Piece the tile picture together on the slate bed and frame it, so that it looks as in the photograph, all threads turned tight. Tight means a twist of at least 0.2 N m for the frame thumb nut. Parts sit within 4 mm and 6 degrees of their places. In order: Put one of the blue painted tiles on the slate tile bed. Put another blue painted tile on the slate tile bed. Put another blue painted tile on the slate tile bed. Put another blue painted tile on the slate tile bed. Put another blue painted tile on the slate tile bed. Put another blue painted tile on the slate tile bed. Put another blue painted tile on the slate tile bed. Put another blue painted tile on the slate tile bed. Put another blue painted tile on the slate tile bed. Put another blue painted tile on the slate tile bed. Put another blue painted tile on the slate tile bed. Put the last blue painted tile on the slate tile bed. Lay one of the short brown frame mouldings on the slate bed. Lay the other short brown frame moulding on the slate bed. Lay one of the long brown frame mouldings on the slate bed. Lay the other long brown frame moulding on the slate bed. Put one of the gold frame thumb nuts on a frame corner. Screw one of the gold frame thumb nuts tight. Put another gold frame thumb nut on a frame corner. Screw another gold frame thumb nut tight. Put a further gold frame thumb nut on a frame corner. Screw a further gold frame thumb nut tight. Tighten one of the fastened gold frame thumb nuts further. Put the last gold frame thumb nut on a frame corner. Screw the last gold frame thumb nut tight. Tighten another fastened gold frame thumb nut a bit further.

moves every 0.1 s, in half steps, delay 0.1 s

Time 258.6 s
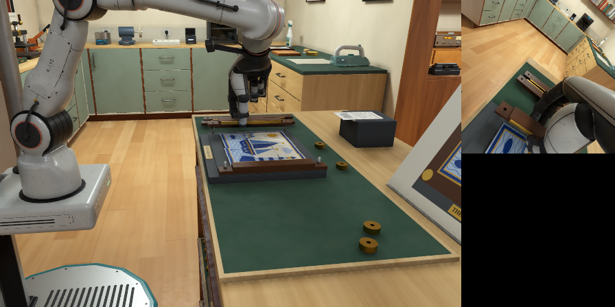C521 R510570500501600500485500599026t521543676i533591677m509591677r486560580l469560572e418494482

R497500497
R494500500
hold
R499504501
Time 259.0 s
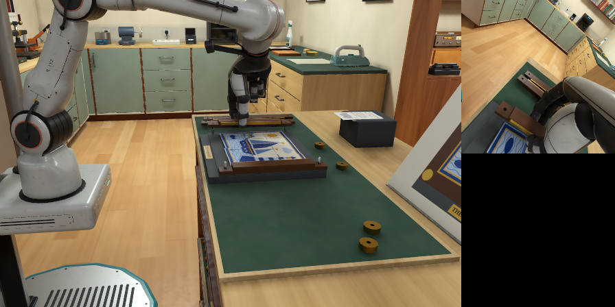C521 R510571500501600500485500599026t521543676i533590677m509591677r486560580l469560572e418494482

R499508501
hold
hold
R497494500501504499500
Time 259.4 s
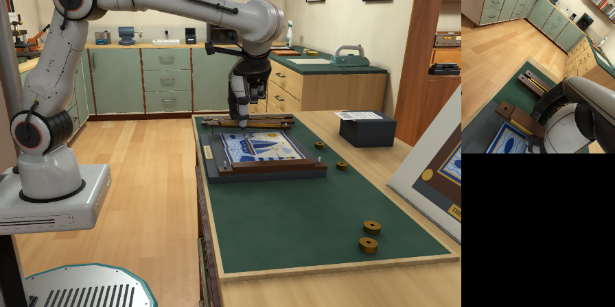C521 R510572500501600500485500599026t520543676i533590677m509591677r486560580l469560572e419494482

R499488501501508499500
R499488499
hold
hold
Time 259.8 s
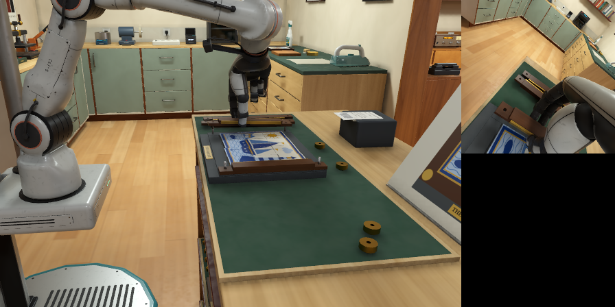C521 R510570500501600500488500599026t520543676i533590677m509591678r486560580l469560572e417494482

R499498499
hold
R497500500
hold
R497498503
hold
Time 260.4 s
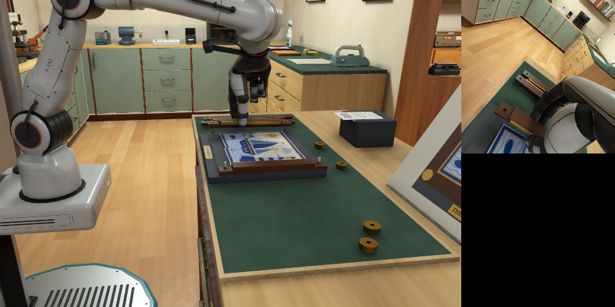C521 R510570500501600500488500599026t520543676i533590677m509591678r486560580l469560572e417493482

R499498501
hold
R499500499
hold
R497502497
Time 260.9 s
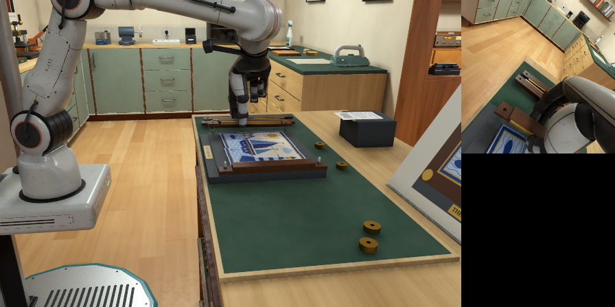C521 R510571500501600500488500599026t520543676i533590677m509591677r486560580l469560572e417493482

R499504499
R499506499t504524493i499489497m499487495r500501499
R499504499
hold
